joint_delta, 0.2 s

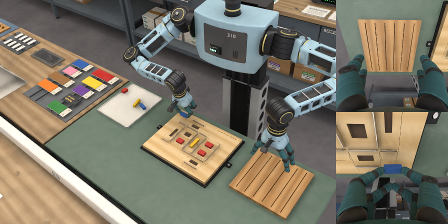R joints 52 37 -71 122 -103 103 -6, 293 -92 70, -27 0 -96, -5 -100 2, 31, tips 19 -22 130, 19 26 131, -19 6 125, -19 -5 126. L joints 107 80 -109 114 -88 86 -61, 414 356 152, 0 0 -100, -8 -100 0, 112, tips 18 66 131, 19 -66 131, -19 -66 131, -19 66 131. Torso joints 770. Base. Camera 1202 594 1124, -55 -48 -68, -58 81 -10

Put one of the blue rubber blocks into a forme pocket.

R548411453431508472540485t500525489i500461481m500483489r500517489 L501501501501501501500500i500500500m500501500r500499500 T499 B500500500
